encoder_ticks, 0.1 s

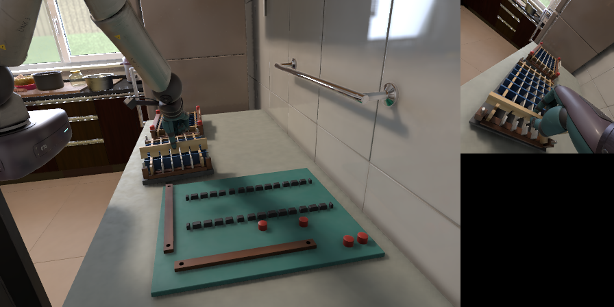R joints 26 56 48 115 11 17 -95, 406 214 115, -1 7 -100, 0 100 7, 0, tips 15 37 124, 17 54 125, 7 44 69, -10 40 62, -20 38 57. Torso joints 739. Base. Camera 490 -651 437, 10 91 -40, 99 -13 -6
2347,2681,2596,3358,2169,2242,965,0,15,37,124,17,54,125,7,44,69,-10,40,62,-20,38,57,739,0,0,2048

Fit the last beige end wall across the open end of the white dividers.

2351,2690,2597,3361,2168,2228,960,0,16,45,121,18,45,122,7,44,69,-10,40,62,-19,38,57,739,0,0,2048
